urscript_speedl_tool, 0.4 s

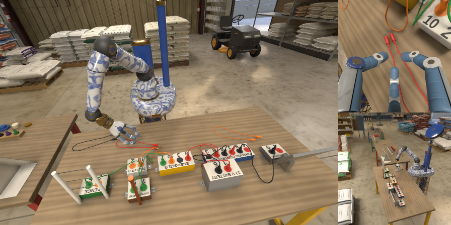R -232 619 604, 70 71 -1, -68 67 -30, 29, tips 0 -22 147, 19 12 147, -19 11 146. Base. Camera 714, -3 60 80, 100 6 0

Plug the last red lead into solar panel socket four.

speedl(in_tool([0.028, -0.048, 0.159, 0.33, 0.03, 0.62]), a=5)
rq_move(203)
set_thumb([0.000, 0.000, 0.000])
set_index([0.000, 0.000, 0.000])
set_middle([0.000, 0.000, 0.000])
set_base([0.000, 0.000, 0.000])
